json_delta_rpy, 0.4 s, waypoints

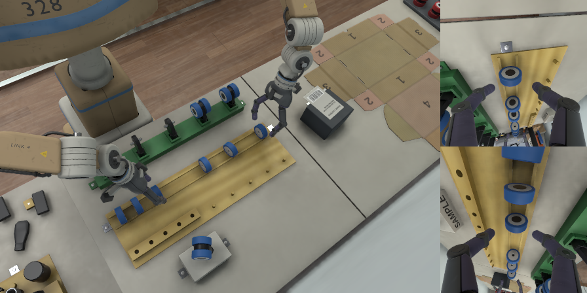R 424 -27 64, 16 37 -92, -98 -1 -17, 66, tips 0 -42 146, 0 41 147. L 425 361 64, 17 -38 -91, 98 0 18, 66, tips 0 41 146, 0 -41 146. Base. Camera 746 -135 942, -33 34 -88, 58 81 9

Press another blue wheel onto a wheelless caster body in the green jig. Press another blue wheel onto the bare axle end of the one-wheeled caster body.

{"right": {"position": {"x": 0.0, "y": 0.0, "z": -32.0}, "rotation": {"roll": 0.4, "pitch": -0.1, "yaw": -0.3}, "grip": 0.41, "thumb": {"thumb_x": 0.0, "thumb_y": 8.0, "thumb_z": 0.0}, "index": {"index_x": 0.0, "index_y": -7.9, "index_z": 0.0}}, "left": {"position": {"x": 0.0, "y": 0.0, "z": -32.0}, "grip": 0.41, "thumb": {"thumb_x": 0.0, "thumb_y": -7.9, "thumb_z": 0.0}, "index": {"index_x": 0.0, "index_y": 7.9, "index_z": 0.0}}, "base": {"forward": -0.1, "left": -0.3, "turn_left": 0.0}}
